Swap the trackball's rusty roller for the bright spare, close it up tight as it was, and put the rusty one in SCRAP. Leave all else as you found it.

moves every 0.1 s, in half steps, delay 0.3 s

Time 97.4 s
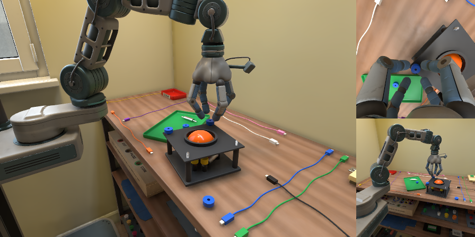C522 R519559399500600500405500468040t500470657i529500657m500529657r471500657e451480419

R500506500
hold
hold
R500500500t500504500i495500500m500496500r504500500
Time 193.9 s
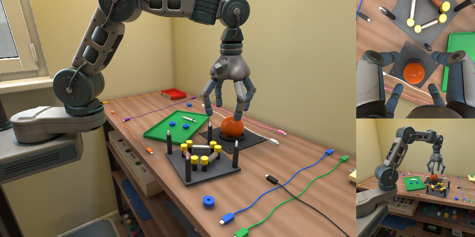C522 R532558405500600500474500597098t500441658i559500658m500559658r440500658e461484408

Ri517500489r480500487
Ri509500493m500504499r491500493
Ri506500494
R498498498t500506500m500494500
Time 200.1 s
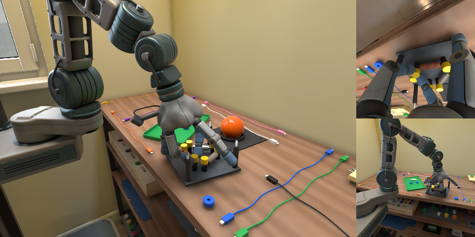C522 R504575366529596497562483577011t500485655i605500652m500515657r395500652e433472398

hold
R500488502t500525484i497500501m500461469
R500476502t500520488i496500502m500467476r501500500
R500462502t500514492m500474483
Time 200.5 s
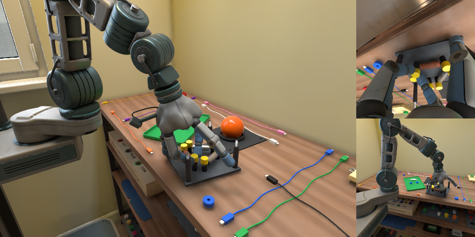C522 R504574366531595499561480577011t500485656i601500654m500515657r400500655e432472397

R500448502500502500500t500512494i497500501m500478486r501500500
R497424507500504502500t500510495i499500500m500481489r502500501
R493404516502508502500t500509496m500483490
R484392536507518505500t500509496m500485491
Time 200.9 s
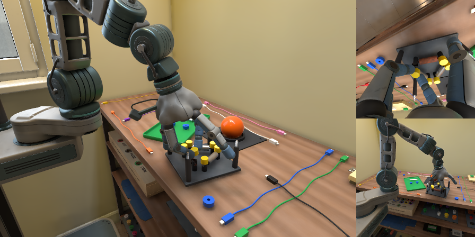C522 R504568367531595499561480577012t500484656i597500656m500516657r401500655e430472398

R474394558510532510500t500508496m500486492
R462426589513546516500t500508497m500487493
R454468610516558519500t500507497
R451510617514562520500m500488494
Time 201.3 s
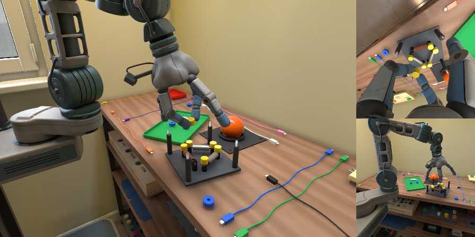C522 R501548372529596499569479569013t500484657i597500656m500516657r403500656e422471405

R450542615512562520500
R451566609510558519500
R456580600507554517500
R460592591505550515500m500489494
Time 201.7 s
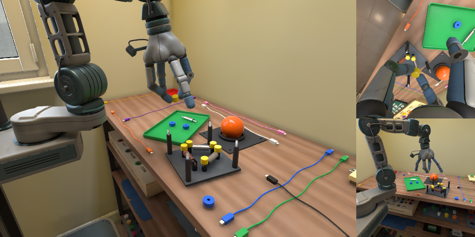C522 R491544394517599499593484534013t500483657i597500656m500516657r403500656e414472417

R466598580503544514500
R473596562502532510500
R481586542501522508500
R488568523503514504500
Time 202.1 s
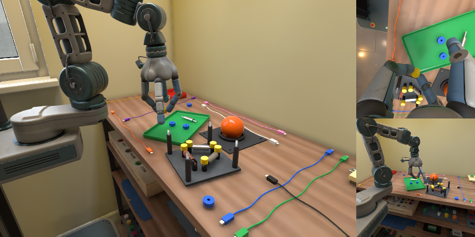C522 R482562415505600499600495495014t500483657i597500656m500516657r403500656e412472425

R496550511
R498532502
R500522500500500500500
R500512500
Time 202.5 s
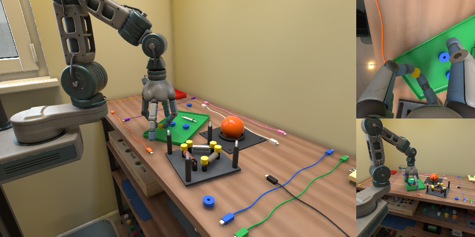C522 R479578423500600500598500480014t500483657i597500656m500516657r403500656e419471428

R500504500
hold
hold
Rt500503498m500494497
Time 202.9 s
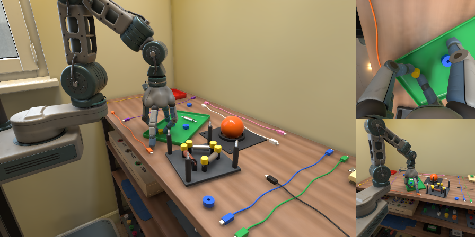C522 R479583423500600500598500479014t500483657i597500656m500516657r403500656e423471428

Rt500500501m500501500
Rt500498500m500502500
Rt500496500m500504500
hold
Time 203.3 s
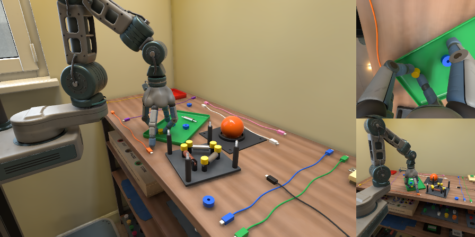C522 R479583423500600500598500479014t500483657i597500656m500516657r403500656e423471428

Ri503500498r497500498
Rt500499500i514500493m500502500r485500492
Rt500499500i515500491r485500491
R500494500i518500489r485500491
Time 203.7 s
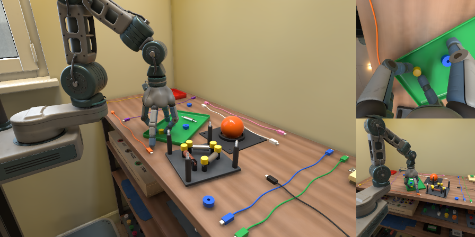C522 R479582423500600500598500479022t500479657i597500656m500520657r403500656e423471428

R500486500i514500490r488500491
R500476500i511500491r488500491
R500470500
R503462493i504500497
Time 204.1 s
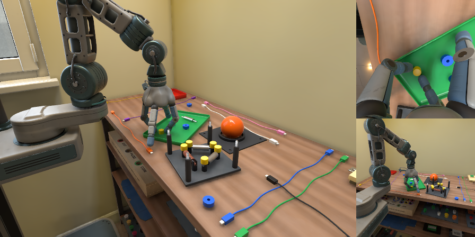C522 R478582423500600500598500479025t500478657i615500646m500522657r386500647e423471428

R507454484502498500500r498500498
R518448464506498499500
R528444442510496500500i501500499r499500499
R535444424514496499500
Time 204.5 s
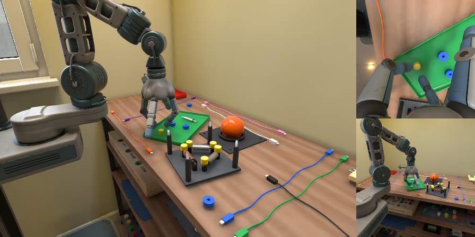C522 R479575422500600500598500480025t500478657i623500639m500522657r377500639e418471428

R541448415516496499500
R544458408516496497500
R545470404516494497500
R545488404516494497500
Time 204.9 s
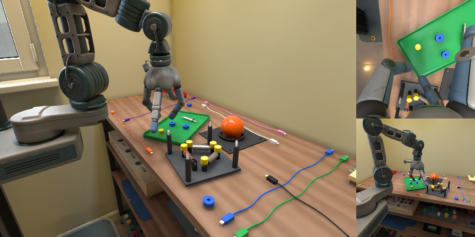C522 R485563410501600508598500482025t500478657i624500638m500522657r376500639e418471423

R543512406516494497500
R535536426514496497500
R520552456
R509552482504500497500
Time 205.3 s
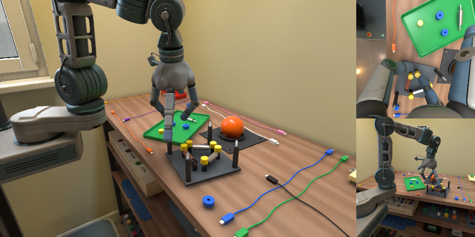C522 R494558390502598519599501486025t500478657i624500638m500522657r376500639e430472408

R502538498
R500522500
hold
R500502502
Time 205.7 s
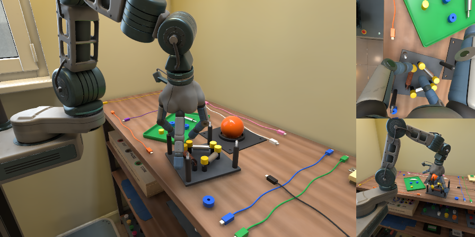C522 R498567382503597525599500488025t500478657i624500638m500522657r376500638e440475396

hold
hold
R500506500
R500514500
R500520500
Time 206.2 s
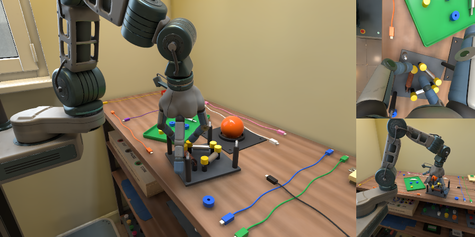C522 R498569382503597525599500488025t500478657i624500638m500522657r376500638e440475396

R500522500
R498520500
R500516500
R500508502
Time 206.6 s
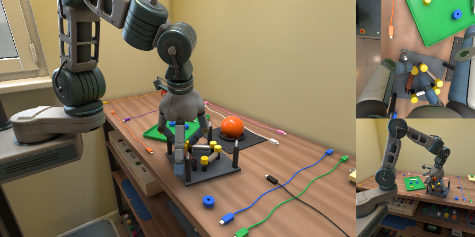C522 R498572382503597525599500488025t500478657i624500638m500522657r376500638e441475395

hold
R500500500
hold
Rt500504500m500496500
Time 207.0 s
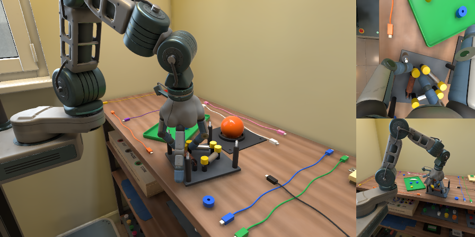C522 R498575382503597525599500488025t500478657i624500638m500522657r376500638e442476395

hold
Rt500504500
Rt500504500m500496500
Rt500505500
Rt500501500m500501500
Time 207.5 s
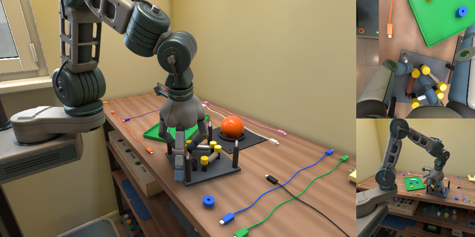C522 R498575382503597525599500488019t500481657i624500638m500519657r376500638e442476395

Rt500512493i498500501m500482490r501500501
Rt500524484i495500504m500464475r504500504
Rt500531477i493500506m500455462r507500506
R500498500499502492500i493500505r507500506
R498496500497502484500i493500505r507500505
R498494500497502482500i493500505r507500505
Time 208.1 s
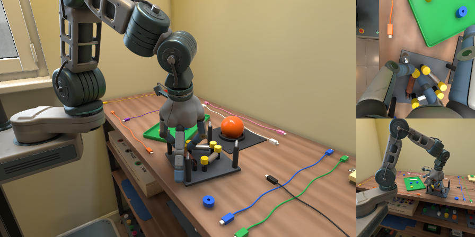C522 R498575382503597525599500488012t500485657i622500640m500516656r378500640e442476395

R498494500499502482500t500529479i493500505m500456462r507500505
R498496500499502482500i493500505r507500505
R500498500499502484500i493500504r507500505
R500498500498502490500i493500504
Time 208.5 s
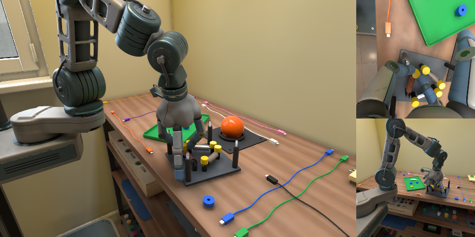C522 R498575382512597523599491487011t500486656i613500646m500516656r386500647e438474397

Ri492500504r501500501
Ri493500504r497500498
hold
hold
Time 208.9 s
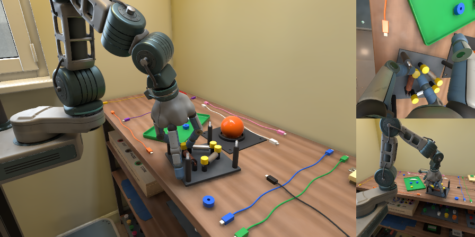C522 R497575382522595522597481485011t500486656i605500652m500516656r394500652e434473399

R502490500t500525484i497500501m500461469
R502478500t500520488i497500501m500467477
R502466500t500515492m500474484
R501456504t500512494m500478487
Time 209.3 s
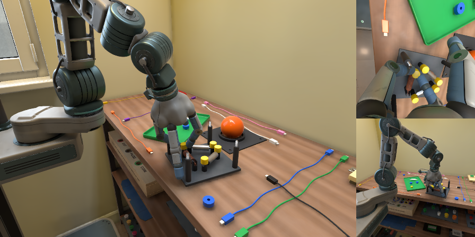C522 R497574382522595522597481485011t500486656i598500655m500516656r392500651e434473399

R498436513498502502500t500510495i501500500m500481489
R497420525497504505500t500509495m500483490
R493420548494506511500t500509496m500484492
R491430569491510516500t500508496m500486492
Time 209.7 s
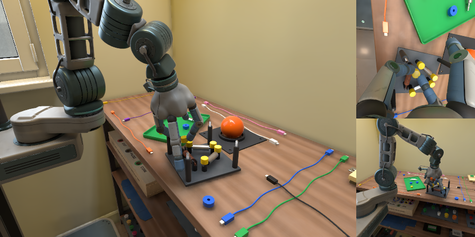C522 R498568382523595521597480485012t500485656i596500656m500516657r391500651e431472402

R488458590487514519500m500487493
R487490602486514521500t500508496
R487528596485514519500t500507497
R489556583487514517500m500488494
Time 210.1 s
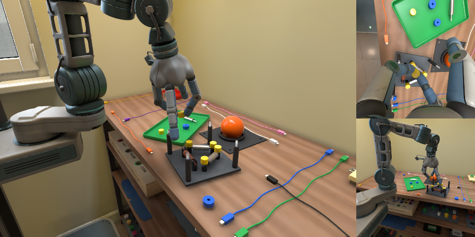C522 R496552391517597516597486481013t500484657i597500656m500516657r391500650e424471411

R490580565488510512500
R493592548491506508500
R495590529495504505500
R497582515
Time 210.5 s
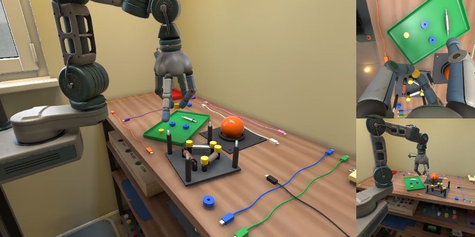C522 R493556410505600505596497471013t500484657i597500656m500516657r391500650e423471422

R499562506
R500544502500500500500
R500528500
R500520500
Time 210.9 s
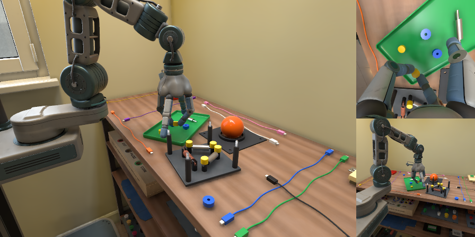C522 R492575417500600500595500468013t500484657i597500656m500516657r391500650e431472425

R500510500
R500504500
hold
hold
